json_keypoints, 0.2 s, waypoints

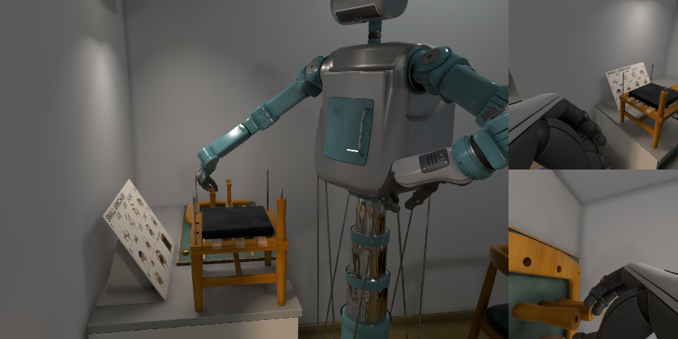R 282 -691 903, -55 -19 -82, 33 -95 0, 34, tips 15 22 124, 24 72 125, 7 71 125. L 404 493 1174, -29 -53 -80, -83 55 -6, 8, tips 15 -35 124, 24 -58 125, 6 -59 125. Base. Camera 944 977 1387, -45 -86 -22, -88 47 -1
{"right": {"points": [347.6, -668.5, 1000.6, 272.9, -665.1, 902.9, 290.6, -716.4, 902.7], "thumb": [15.3, 22.3, 124.3], "index": [23.9, 71.9, 125.0], "middle": [6.7, 71.4, 125.4]}, "left": {"points": [438.8, 556.9, 1269.7, 392.6, 500.7, 1173.3, 416.1, 485.3, 1175.1], "thumb": [14.9, -35.3, 124.3], "index": [23.6, -58.3, 125.1], "middle": [6.1, -58.5, 125.4]}, "base": [0.0, 0.0, 0.000]}

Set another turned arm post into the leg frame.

{"right": {"points": [347.9, -668.8, 984.9, 273.8, -665.7, 886.7, 291.5, -717.2, 886.8], "thumb": [15.5, 23.0, 124.3], "index": [23.6, 71.2, 125.0], "middle": [6.7, 71.4, 125.3]}, "left": {"points": [438.9, 557.0, 1269.6, 392.6, 500.7, 1173.2, 416.1, 485.3, 1175.0], "thumb": [14.8, -34.8, 123.7], "index": [23.6, -58.5, 125.1], "middle": [6.1, -58.9, 124.8]}}
